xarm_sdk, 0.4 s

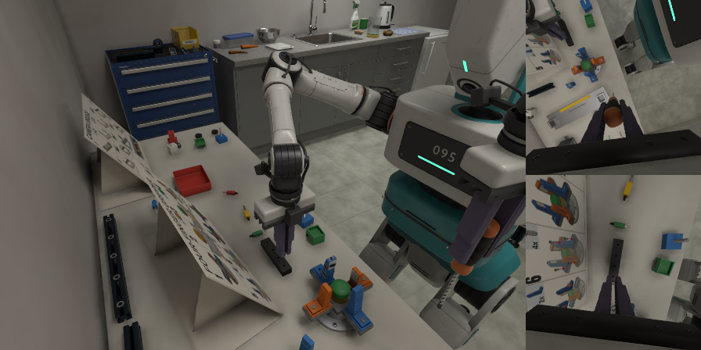R 450 -133 76, 0 -1 -100, -100 3 0, 8. L 333 167 305, 0 0 -100, -97 25 0, 30. Base. Camera 726 263 636, -40 -71 -57, -86 50 -2
right.set_servo_cartesian([450.0, -133.2, 75.7, 179.8, -0.5, -92.0])
right.set_gripper_position(52)
left.set_servo_cartesian([333.2, 166.9, 304.9, -179.8, -0.1, -104.3])
left.set_gripper_position(200)
base.move(0.0, 0.0, 0.0)

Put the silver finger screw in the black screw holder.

right.set_servo_cartesian([450.3, -134.7, 62.8, 180.2, -0.6, -92.0])
right.set_gripper_position(1)
left.set_servo_cartesian([332.8, 167.0, 305.5, -179.8, -0.1, -104.3])
left.set_gripper_position(0)
